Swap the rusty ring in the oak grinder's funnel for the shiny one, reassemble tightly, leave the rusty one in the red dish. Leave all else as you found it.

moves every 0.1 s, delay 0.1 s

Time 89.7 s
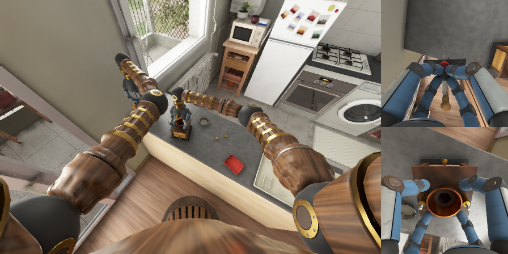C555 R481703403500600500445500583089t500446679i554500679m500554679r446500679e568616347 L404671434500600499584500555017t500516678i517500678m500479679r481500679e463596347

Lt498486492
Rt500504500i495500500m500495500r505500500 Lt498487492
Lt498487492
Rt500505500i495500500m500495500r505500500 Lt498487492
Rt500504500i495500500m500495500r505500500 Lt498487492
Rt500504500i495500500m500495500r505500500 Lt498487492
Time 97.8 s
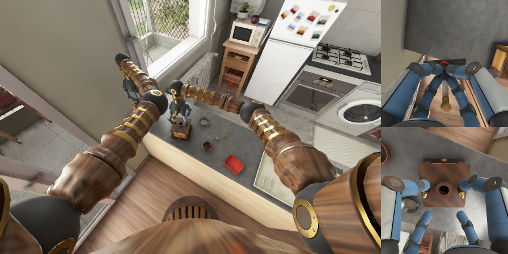C555 R481692403500600499445501583088t500446679i554500679m500554679r446500679e570612348 L404672434500600500584500555017t500517678i518500678m501480679r481500679e464596347

Lt497490494
Lt498490494
Lt498490494
Lt498490494
R501499498 Lt498490495
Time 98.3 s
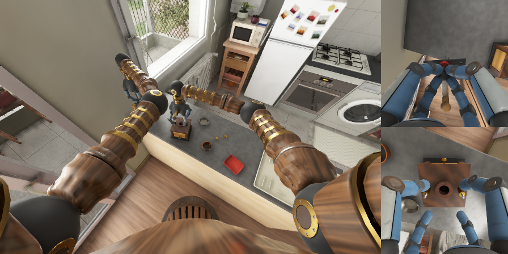C555 R481693403500600500445500583088t500446679i554500679m500554679r446500679e570612348 L404672434500600499584500555017t500517678i518500678m501480679r481500679e463596347

R502499498 Lt498490495
Lt498490495
Lt498490494
Lt498490494
R500504499t500505500i494500500m500494500r506500500 Lt498490494
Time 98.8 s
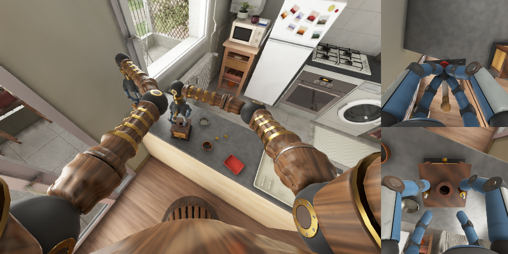C555 R481693403500600500445500583088t500446679i554500679m500554679r446500679e570612348 L404672434500600499584500555017t500517678i518500678m501480679r481500679e463596347

R500513499t500511500i489500500m500489500r511500500 Lt498490494
R500520499t500511500i488500500m500488500r512500500 Lt498490495r530490479
R501521499t500502500i496500499m500496499r504500499 Lt498490495
R501519499t500505498i491500497m500491497r509500497 Lt498490495
R501517498t500501500i499500500m500499500r501500500 Lt498490494
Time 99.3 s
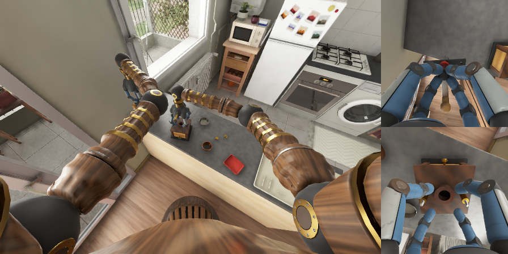C555 R481702403500600499445501583068t500456679i543500678m500543678r457500678e568616347 L404672434500600499584500555017t500517678i518500678m501480679r481500679e463596347

R501512498t500504499i495500499m500495499r504500499e494502499 Lt498490494
R501507498t500505499i493500498m500493498r507500498 Lt498490494
R500503499t500500501i500500501m500500501r500500501 Lt498490494i482495490
R500503499t500499501i501500501m500500501r500500501 Lt498490495
Rt500502500i497500500m500496500r503500500 Lt498490495
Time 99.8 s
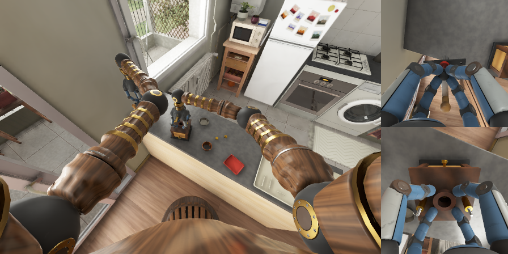C555 R481707403500600500445500583058t500460678i538500677m500538678r462500677e567618346 L404672434500600500584500555017t500517678i518500678m501480679r481500679e463596347

R501501498t500499501i502500501m500503501r497500501 Lt498490495
Lt498490494
Lt498490494
Rt500497501i503500501m500505501r496500501 Lt498490494m495535474
Rt500504501i497500501m500497501r503500501 Lt498490495
Rm500497501 Lt498490495
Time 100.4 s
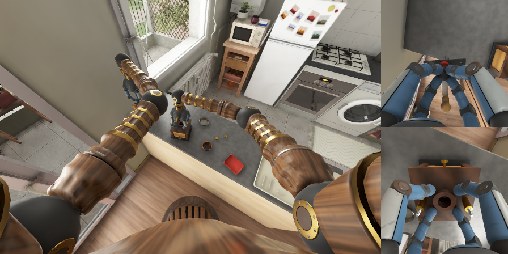C555 R481707403500600500445500583059t500461678i539500678m500539678r461500678e567618346 L404672434500600499584500555017t500517678i518499678m500480679r481500679e463596347

Rt500505500i496500500 Lt498490495
Rt500506500i494500500m500495500r505500500 Lt498490494
Rt500506500i494500500m500495500r505500500 Lt498490494r530490480
Rt500501500i495500500m500498500r500501500 Lt498490494
Rt500506497i492500496m500491496r507501497 Lt498490495
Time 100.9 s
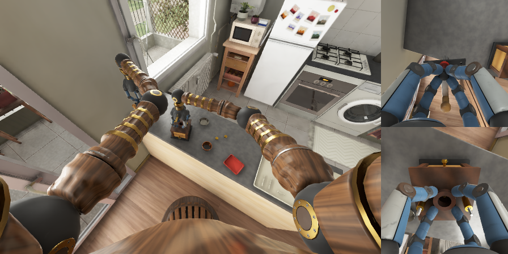C555 R481707403500600500445500583048t500467680i534500680m500535679r466500679e567618346 L404672434500600500584500555017t500517678i518499678m500480679r481500679e463596347

Rt500517491i476499487m500477488r523500488 Lt498490495
Rt500527485i463499477m500464479r537500478 Lt498490495
Rt500529483i460499474m500461476r539500475 Lt498490494
R500500499501496500500t500528484i461500475m500462477r538500476 Lt498490494
R500499499501489500500 Lt498490494
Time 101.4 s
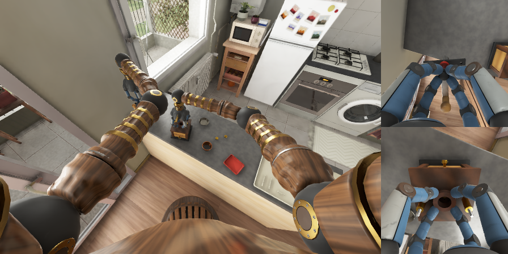C555 R481707403500600500443500582043t500469678i531500678m500532677r468500677e567618346 L404672434500600499584500555017t500517678i518499678m500480679r481500679e463596347

R501498499500482500500i462499476 Lt498490495
R501498499500476501500 Lt498490495
R501498499501489501500e498495504 Lt498490495
R501497499501518500500 Lt498490494
R500497499500539500500i463496476m503462477r539502476 Lt498490494
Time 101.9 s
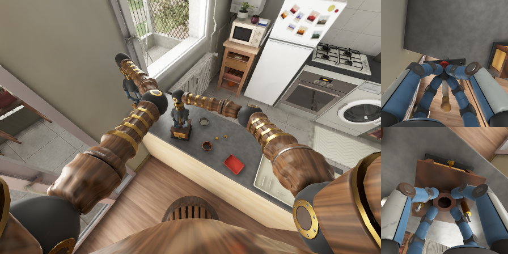C555 R481707403500600500428500569043t500470678i530501677m499532677r468499677e568616347 L404672434500600499584500555017t500517678i518499678m500480679r481500679e463596347

R500497499500546500500e493509495 Lt498490494
R501497499500525500500 Lt498490494
R501497499500488500500i462503476m496463477r538497477 Lt498490494
R501497499501463500500 Lt498490495
R500497499501455500500i462505476m494463477r537495477e498486508 Lt498490495
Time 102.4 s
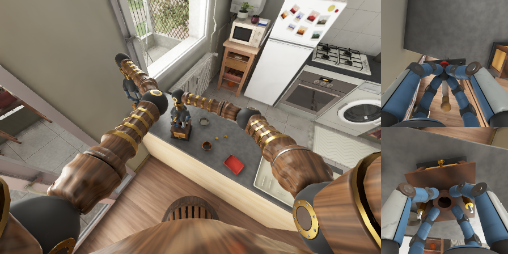C555 R481707403500600499451500587042t500470677i531496677m504532677r469502677e567619345 L404672434500600499584500555017t500517678i518499678m500480679r481500679e463596347

R501497499500464500500 Lt498490495
R501497499500482500500 Lt498490494
Lt498490494
Lt498490494
Ri462505476m495463477r539496476 Lt498490494
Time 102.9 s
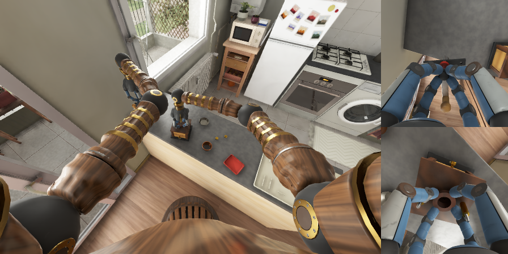C555 R481706403500600500420500560042t500470677i530498677m502532677r468501678e568615347 L404672434500600499584500555017t500517678i518499678m500480679r481500679e463596347

R501498499500510500500 Lt498490495
R501498499500529500500 Lt498490495
R501497499500542500500e495508496 Lt498490495
R501497499500545500500 Lt498490494
Rt500526485i463506476m494463477r538495475 Lt498490494
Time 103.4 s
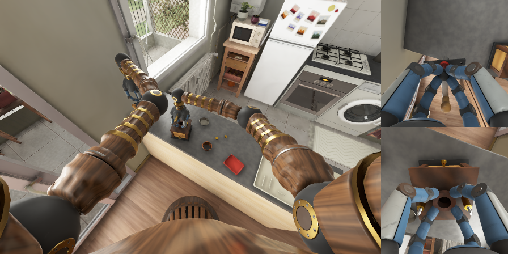C555 R481706403500600499455501589042t500470677i530498677m502532677r468500678e567618346 L404672434500600499584500555017t500517678i518499678m500480679r481500679e463596347

R501498498501488500500 Lt498490494
R501497499501462500500e497488507 Lt498490494
R501496499501455500500i465504478m497463477r540500475 Lt498490495
Ri468501480m502462477r540506475 Lt498490495
R501498500500511500500i475496485m505463477r538514476 Lt498490495
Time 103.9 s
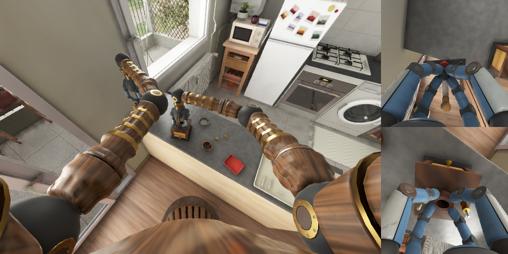C555 R481705403500600500427500568037t500473676i522506674m494530676r470487677e568616347 L404672434500600500584500555017t500517678i518499678m500480679r481500679e463596347

R501500500499537500500i471494481r536513477e493506497 Lt498490494
R501500500500545500500 Lt498490494
R501499499500525500500 Lt498490494
R501499498500489500500 Lt498490494
R501498498500466500500e497489507 Lt498490495
